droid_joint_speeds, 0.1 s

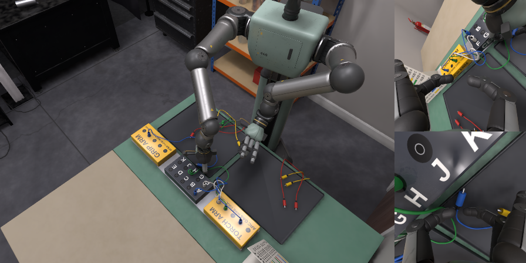R joints 95 6 -126 63 -62 20 -67, 620 -96 18, -4 -3 -100, -80 -60 5, 11, tips 0 -16 127, 23 101 130, 0 12 128, -23 99 132. L joints 119 16 -130 125 -55 -47 -144, 590 68 197, 80 -10 -59, -57 -42 -71, 23, tips 0 21 129, 23 -102 129, 0 -19 131, -23 -103 129. Torso joints 806. Base. Camera 1237 267 1271, -50 -32 -81, -52 85 -1

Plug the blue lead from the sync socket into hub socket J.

[-0.10, -0.03, -0.04, -0.10, 0.06, -0.02, -0.03, 0.90, 0.000, -0.040, 0.028, 0.000, 0.019, -0.015, 0.000, 0.075, 0.045, 0.000, 0.000, 0.000, -0.01, 0.00, 0.00, -0.02, 0.01, 0.01, -0.02, 0.82, 0.000, 0.000, 0.000, 0.000, 0.000, 0.000, 0.000, 0.000, 0.000, 0.000, 0.000, 0.000, -0.001, 0.000, 0.000, 0.00]
